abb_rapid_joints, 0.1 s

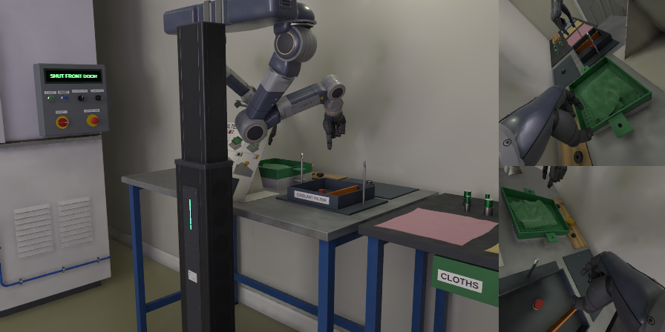R joints 83 -31 -63 129 5 -93 -62, 354 -139 1056, 2 -1 -100, 83 56 1, 30, tips 15 16 124, 15 77 126, 6 43 74, -10 41 66, -21 39 59. L joints 55 91 -130 69 -27 58 72, 462 303 1022, 0 0 -100, 0 100 0, 26, tips 15 -19 124, 15 -75 125, 7 -44 74, -10 -40 66, -22 -39 60. Torso joints 772. Base. Camera -994 -1153 1270, 67 72 -17, 73 -68 -1
T_ROB_R: MoveAbsJ [82.7,-31.0,-63.2,128.7,5.0,-93.4,-61.8], vmax, fine, tool0;
T_ROB_R: g_MoveTo 29.9;
T_ROB_R: Set_thumb [15.0,15.5,124.5];
T_ROB_R: Set_index [15.1,77.3,125.6];
T_ROB_R: Set_middle [6.5,43.5,74.0];
T_ROB_R: Set_ring [-9.7,40.5,65.8];
T_ROB_R: Set_little [-21.0,39.1,59.0];
T_ROB_L: MoveAbsJ [55.0,91.2,-129.6,68.7,-27.3,57.8,71.5], vmax, fine, tool0;
T_ROB_L: g_MoveTo 26.0;
T_ROB_L: Set_thumb [14.7,-18.6,124.3];
T_ROB_L: Set_index [15.0,-75.4,125.3];
T_ROB_L: Set_middle [6.6,-43.8,74.1];
T_ROB_L: Set_ring [-10.0,-40.2,65.9];
T_ROB_L: Set_little [-21.6,-38.9,59.6];
Set_torso [772.2];
Set_base [0.0,0.0,0.0];

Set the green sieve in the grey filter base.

T_ROB_R: MoveAbsJ [78.7,-26.1,-63.1,125.7,9.6,-91.8,-60.9], vmax, fine, tool0;
T_ROB_R: g_MoveTo 29.6;
T_ROB_R: Set_thumb [14.9,16.2,124.2];
T_ROB_R: Set_index [15.2,77.1,125.6];
T_ROB_R: Set_middle [6.5,43.5,74.1];
T_ROB_R: Set_ring [-9.8,40.2,65.4];
T_ROB_R: Set_little [-20.7,39.1,59.2];
T_ROB_L: MoveAbsJ [55.0,91.1,-129.6,68.7,-27.3,57.8,71.5], vmax, fine, tool0;
T_ROB_L: g_MoveTo 26.2;
T_ROB_L: Set_thumb [14.8,-19.0,124.3];
T_ROB_L: Set_index [15.1,-75.7,125.2];
T_ROB_L: Set_middle [6.6,-43.9,74.2];
T_ROB_L: Set_ring [-10.0,-40.2,66.0];
T_ROB_L: Set_little [-21.1,-39.0,59.1];
Set_base [0.0,-0.1,0.0];
